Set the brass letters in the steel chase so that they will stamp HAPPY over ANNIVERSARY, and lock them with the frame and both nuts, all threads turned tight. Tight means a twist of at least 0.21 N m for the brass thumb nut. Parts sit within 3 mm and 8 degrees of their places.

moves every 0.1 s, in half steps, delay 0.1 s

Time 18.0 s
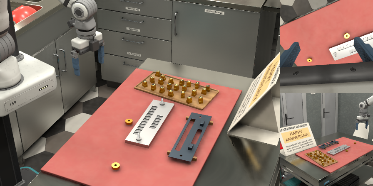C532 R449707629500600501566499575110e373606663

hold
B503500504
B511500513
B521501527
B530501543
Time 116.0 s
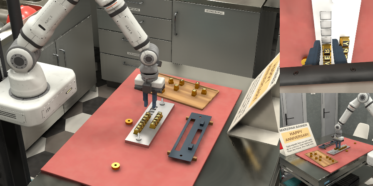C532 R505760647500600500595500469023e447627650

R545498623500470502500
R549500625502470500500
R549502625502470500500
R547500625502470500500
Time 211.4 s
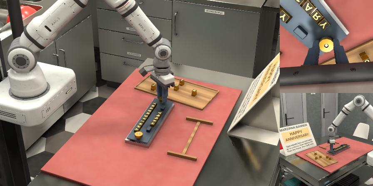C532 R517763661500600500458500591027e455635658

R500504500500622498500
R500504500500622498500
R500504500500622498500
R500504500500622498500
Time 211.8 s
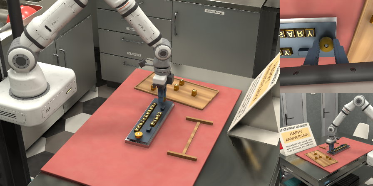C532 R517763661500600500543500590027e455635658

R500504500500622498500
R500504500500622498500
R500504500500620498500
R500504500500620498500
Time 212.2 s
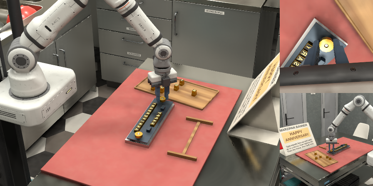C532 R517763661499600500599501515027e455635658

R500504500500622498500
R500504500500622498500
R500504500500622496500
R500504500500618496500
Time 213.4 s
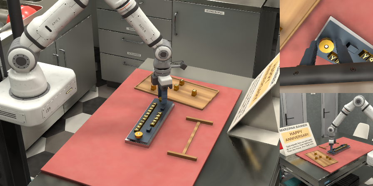C532 R517764661500600500529500404037e456635658

R500496500498386500500
R500498500500382500500
R500500500500382500500
R500500500500382500500
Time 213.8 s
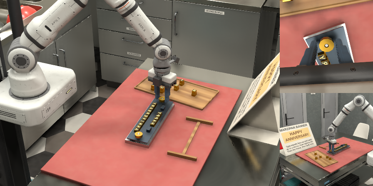C532 R517763661500600500591500458037e455635658

R498500500500382502500
R500500500500384502500
R500500500498384500500
R500500500498382500500
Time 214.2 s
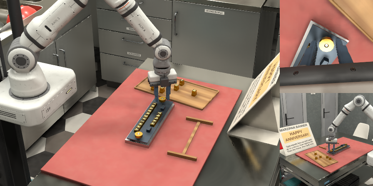C532 R517763661500600500595500530037e455635658

R500498500500382502500
R500500500500382502500
R500500500500382500500
R498500500500382500500
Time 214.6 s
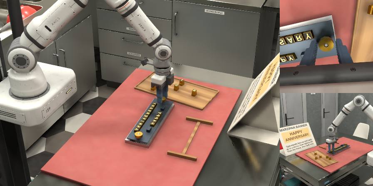C532 R517763661500600500540500592037e455635658

R500498500498382500500
R500500500498382500500
R500500500500382502500
R498500500500382502500
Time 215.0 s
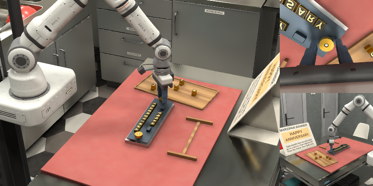C532 R517763661500600500457500590037e455635658

R500500500500384500500
R500500500498384500500
R500500500498382500500
R500500500500382500500
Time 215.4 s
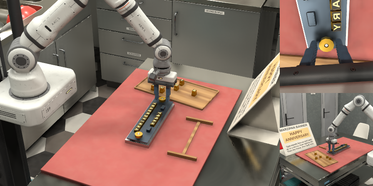C532 R517763661500600500404500528037e455635658

R500500500500382500500
R500498500500382500500
R500498500498382500500
R500500500498390500500
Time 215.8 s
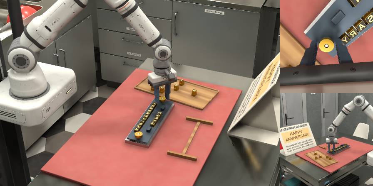C532 R517763661500600500416500446037e455635658

R498500500500430502500
R498500500500472502500
R500500500500496500500
hold
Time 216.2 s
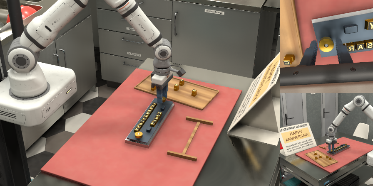C532 R517763661499600500455500411037e455635658

hold
R500498500500504500500
R500498500500508500486
hold
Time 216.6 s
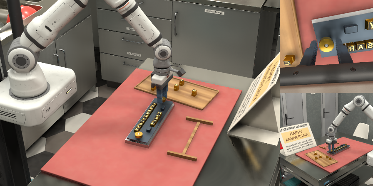C532 R517763661500600500453500412037e455635658

hold
hold
R500500500500508500500
R500500500500546500493
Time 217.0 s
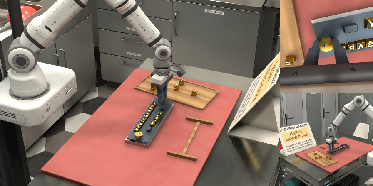C532 R517763661500600500450500414027e455635658

R500500500500588498504
R500500500500608498500
R500500500500612498500
R500500500502614498500
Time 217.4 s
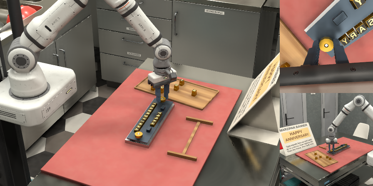C532 R517763661500600500410500457027e455635658

R500500500502614498500
R500500500500614498500
R500500500500614498500
R500500500500614498500
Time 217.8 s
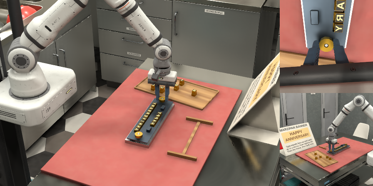C532 R517763661500600500407500537027e455635658

R500500500500614498500
R500500500500614498500
R500500500500614498500
R500500500500614498500
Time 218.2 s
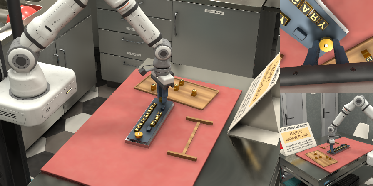C532 R517763661500600500474500597027e455635658

R500500500500616498500
R500500500500614498500
R500500500500614498500
R500500500500614498500
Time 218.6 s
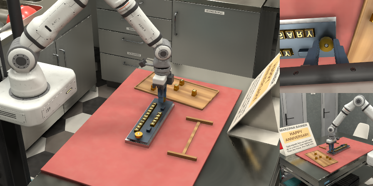C532 R517763661500600500544500590027e455635658

R500500500500614498500
R500500500500614498500
R500500500500614498500
R500500500500614498500
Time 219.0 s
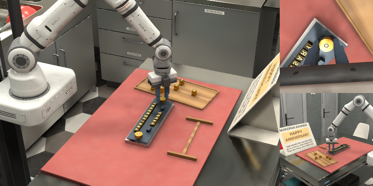C532 R517764661499600500596501528027e455635658

R500500500500614498500
R500500500500614498500
R500500500500614498500
R500500500500614496500
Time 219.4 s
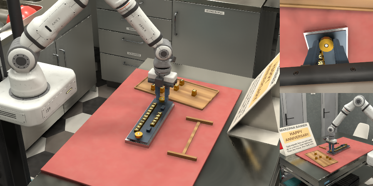C532 R517764661499600500586501449027e455635658

R500500500500610496500
R500500500500584498500
R500500500500554500510
R500500500500526500500
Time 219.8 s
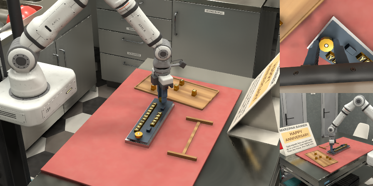C532 R517764661500600500534500406027e455635658

hold
hold
R498498500498492500500
R500498500498454500500
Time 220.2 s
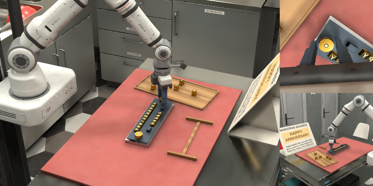C532 R517764661500600500528500404037e455635658

R500498500500410500500
R500498500500386500500
R500498500500382500500
R500500502500382500500
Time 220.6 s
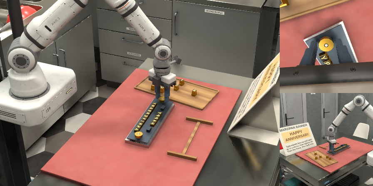C532 R517763661500600500580500439037e455635658

R500500500500382502500
R498500500498382502500
R500500500500382500500
R500500500500382500500
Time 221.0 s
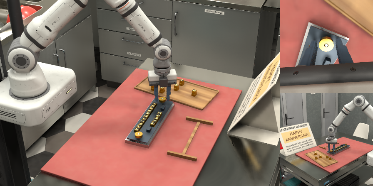C532 R517763661500600500598500520037e455635658

R500500498500384500500
R500500500498384502500
R500498500498382502500
R500498502500382500500
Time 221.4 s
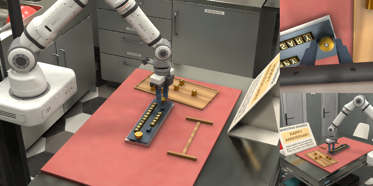C532 R517763661500600500550500587037e455635658

R498500500500382500500
R498500500500382500500
R500500500498382502500
R500500500498382502500
